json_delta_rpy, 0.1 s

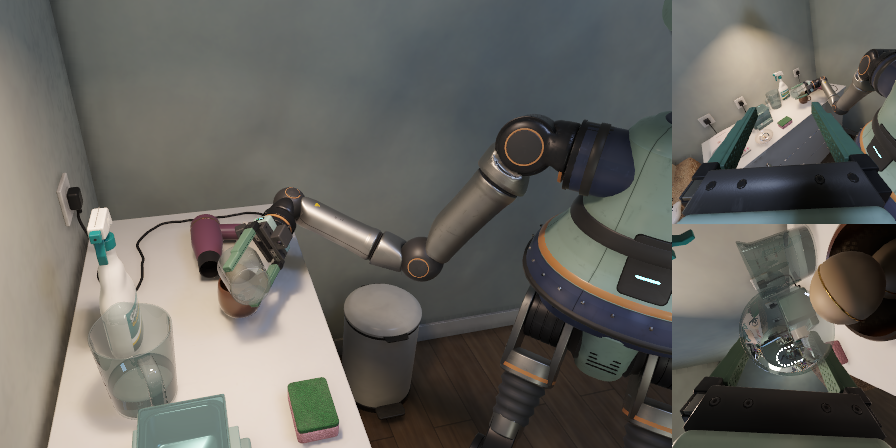R 395 -591 128, 96 23 -15, -23 40 -89, 75. L 326 69 426, 15 -98 -14, -98 -12 -16, 80. Camera 963 -95 729, -74 -41 -54, -50 86 3

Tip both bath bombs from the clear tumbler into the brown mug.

{"right": {"position": {"x": -0.9, "y": -2.0, "z": 1.1}, "rotation": {"roll": 1.6, "pitch": -0.8, "yaw": 0.0}, "grip": 0.80}}
